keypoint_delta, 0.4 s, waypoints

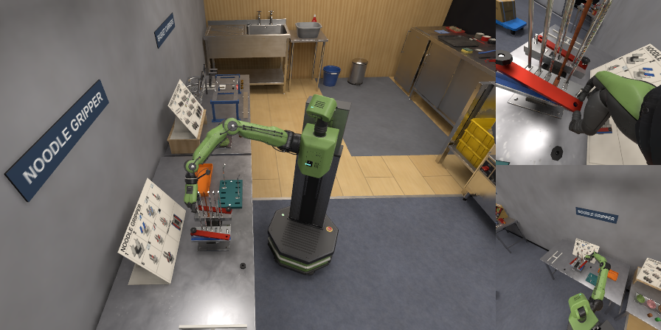R -279 1069 914, 11 99 -2, -16 0 -99, 13, tips 18 27 107, 18 66 108, 6 45 62, -10 42 56. Base. Camera 1973, -1 65 76, 100 2 0

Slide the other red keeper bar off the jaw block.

R500501500499500496500500505t500499500i500501500m500500500r500499500 B500500500
